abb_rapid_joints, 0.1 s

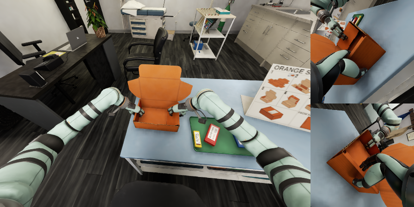R joints 46 37 -33 104 89 -84 -12, 501 -77 60, 21 0 -98, 12 99 2, 36, tips 13 15 104, 17 64 105, 4 64 105. L joints 44 44 -32 95 102 -83 -31, 509 150 20, 14 0 -99, -2 100 0, 4, tips 13 -39 102, 18 -54 104, 4 -55 102. Torso joints 205. Base. Head 4 40. Camera 166 7 543, 65 6 -76, 8 -100 -1
T_ROB_R: MoveAbsJ [46.4,37.3,-33.1,104.4,88.9,-83.9,-11.5], vmax, fine, tool0;
T_ROB_R: g_MoveTo 36.0;
T_ROB_R: Set_thumb [13.1,15.3,103.9];
T_ROB_R: Set_index [17.2,63.7,105.1];
T_ROB_R: Set_middle [3.5,64.0,105.4];
T_ROB_L: MoveAbsJ [43.7,43.6,-31.9,94.6,102.4,-83.3,-30.7], vmax, fine, tool0;
T_ROB_L: g_MoveTo 3.5;
T_ROB_L: Set_thumb [13.3,-38.5,101.9];
T_ROB_L: Set_index [18.0,-54.0,103.7];
T_ROB_L: Set_middle [4.2,-55.3,101.9];
Set_torso [205.2];
Set_base [0.0,0.0,0.0];
Set_head [4.5,39.6];

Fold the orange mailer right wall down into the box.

T_ROB_R: MoveAbsJ [46.3,36.8,-34.1,102.8,88.2,-84.0,-12.2], vmax, fine, tool0;
T_ROB_R: g_MoveTo 34.8;
T_ROB_R: Set_thumb [13.2,15.4,103.9];
T_ROB_R: Set_index [17.8,62.4,105.7];
T_ROB_R: Set_middle [3.6,63.6,104.9];
T_ROB_L: MoveAbsJ [43.6,43.4,-32.0,94.3,102.2,-83.2,-31.1], vmax, fine, tool0;
T_ROB_L: g_MoveTo 0.0;
T_ROB_L: Set_thumb [14.4,-60.6,89.7];
T_ROB_L: Set_index [16.6,-37.9,97.1];
T_ROB_L: Set_middle [4.3,-44.3,96.9];
Set_head [4.4,39.6];
